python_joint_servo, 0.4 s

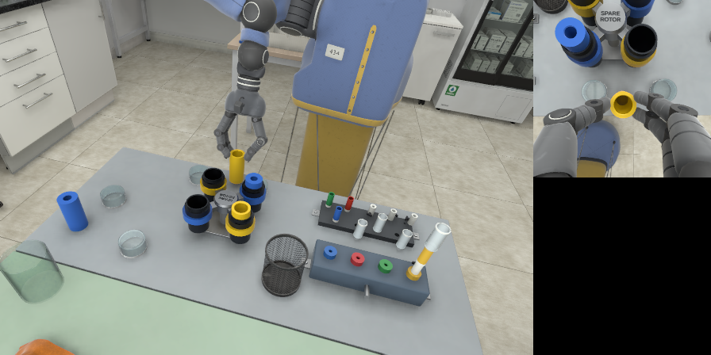R joints 121 42 -115 134 -70 -3 -97, 638 -181 1002, 29 3 -96, 10 -99 0, 34, tips 0 -29 176, 15 28 178, -15 28 178. Torso joints 647. Base. Camera 1322 143 1549, -73 -25 -64, -39 92 9
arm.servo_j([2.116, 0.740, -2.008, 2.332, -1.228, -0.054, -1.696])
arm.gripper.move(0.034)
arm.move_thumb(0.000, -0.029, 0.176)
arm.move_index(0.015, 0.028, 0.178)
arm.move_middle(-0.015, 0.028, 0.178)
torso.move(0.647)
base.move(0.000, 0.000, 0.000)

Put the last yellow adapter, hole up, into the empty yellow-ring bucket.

arm.servo_j([2.230, 0.744, -1.960, 2.276, -1.274, 0.112, -1.730])
arm.gripper.move(0.019)
arm.move_thumb(0.000, -0.020, 0.174)
arm.move_index(0.015, 0.020, 0.176)
arm.move_middle(-0.015, 0.020, 0.176)
